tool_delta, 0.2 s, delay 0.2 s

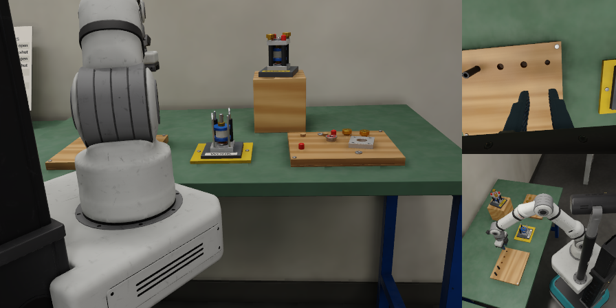R -253 244 1187, 1 100 0, 100 -1 -9, 25. Base. Camera 383, -1 33 95, 100 4 0

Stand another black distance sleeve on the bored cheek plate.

R518393533501500500500 B500500500
